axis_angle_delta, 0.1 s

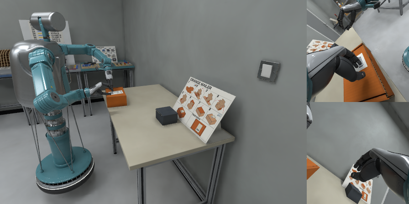R 433 -214 955, 86 4 -50, 50 2 86, 16, tips 15 31 125, 21 62 125, 4 62 126. L 450 44 905, 0 3 -100, -13 99 3, 25, tips 15 -27 124, 21 -67 125, 4 -67 125. Base. Camera 342 -1381 1366, 31 87 -40, 94 -33 1

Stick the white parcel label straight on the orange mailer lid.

right position: 0.0 0.0 0.0; gripper: 1.6; thumb: 0.0 0.0 0.0; index: 0.0 0.0 0.0; middle: 0.0 0.0 0.0
left position: 0.6 5.5 1.3; rotation: -0.90 0.43 0.01 0.5; gripper: 2.4; thumb: 0.0 0.0 0.0; index: 0.0 0.0 0.0; middle: 0.0 0.1 0.0
base: 0.0 0.0 0.0
